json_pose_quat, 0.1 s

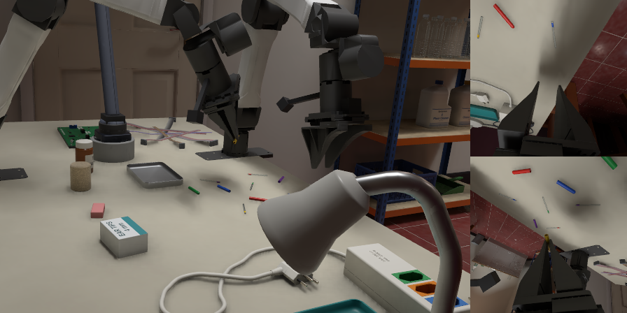R 272 163 108, -5 55 -83, -66 -65 -38, 5. L 426 263 87, 26 -4 -97, 1 100 -4, 30. Camera 1100 -347 339, -82 51 -27, 51 86 7
{"right": {"position": [0.272, 0.163, 0.108], "rotation": [0.259, -0.899, 0.330, 0.125], "gripper": 0.005}, "left": {"position": [0.426, 0.263, 0.087], "rotation": [0.129, 0.004, 0.991, -0.022], "gripper": 0.030}}

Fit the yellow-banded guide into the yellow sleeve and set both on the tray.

{"right": {"position": [0.283, 0.137, 0.114], "rotation": [0.303, -0.904, 0.281, 0.108], "gripper": 0.000}, "left": {"position": [0.423, 0.223, 0.087], "rotation": [0.124, 0.074, 0.989, -0.022]}}
